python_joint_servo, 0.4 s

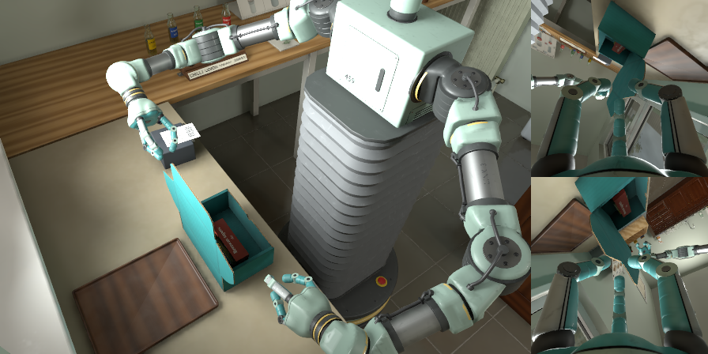R joints 58 42 -49 61 -88 100 41, 577 -214 235, 0 89 -45, -44 41 80, 30, tips 0 -23 147, 20 11 147, -20 12 147. L joints 75 54 -94 67 -50 83 25, 534 256 204, -1 -88 -48, 50 41 -76, 30, tips 0 23 147, 20 -11 147, -20 -12 147. Torso joints 447. Base. Camera 789 549 989, -39 -54 -75, -83 56 2
right.servo_j([1.019, 0.738, -0.854, 1.072, -1.528, 1.749, 0.711])
right.gripper.move(0.030)
right.move_thumb(0.000, -0.023, 0.147)
right.move_index(0.020, 0.011, 0.147)
right.move_middle(-0.020, 0.012, 0.147)
left.servo_j([1.308, 0.950, -1.644, 1.176, -0.875, 1.449, 0.436])
left.gripper.move(0.030)
left.move_thumb(0.000, 0.023, 0.147)
left.move_index(0.020, -0.011, 0.147)
left.move_middle(-0.020, -0.012, 0.147)
torso.move(0.447)
base.move(0.000, 0.000, 0.000)

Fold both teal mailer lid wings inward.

right.servo_j([1.042, 0.606, -0.893, 0.712, -1.488, 1.873, 0.348])
right.move_index(0.020, 0.011, 0.146)
right.move_middle(-0.020, 0.011, 0.146)
left.servo_j([1.262, 0.685, -1.589, 0.781, -0.818, 1.633, 0.281])
left.gripper.move(0.029)
left.move_thumb(0.000, 0.023, 0.146)
left.move_middle(-0.020, -0.011, 0.147)
